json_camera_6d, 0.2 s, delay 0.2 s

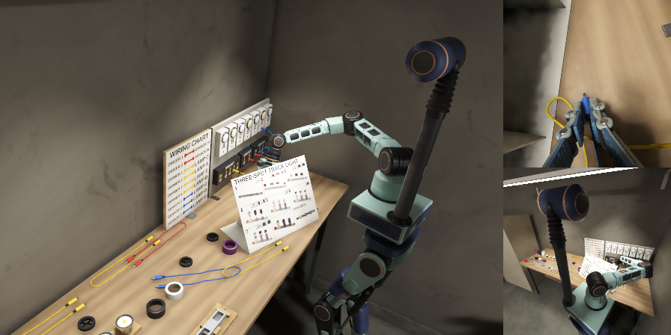R 44 142 1862, -27 95 15, -87 -31 38, 10. Base. Camera 1036, 10 -87 -48
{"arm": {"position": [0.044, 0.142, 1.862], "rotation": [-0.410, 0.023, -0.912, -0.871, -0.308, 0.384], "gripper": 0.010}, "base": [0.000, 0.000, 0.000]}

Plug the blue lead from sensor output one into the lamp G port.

{"arm": {"position": [0.051, 0.078, 1.828], "rotation": [-0.409, 0.024, -0.912, -0.870, -0.310, 0.383], "gripper": 0.000}, "base": [0.000, 0.000, 0.000]}
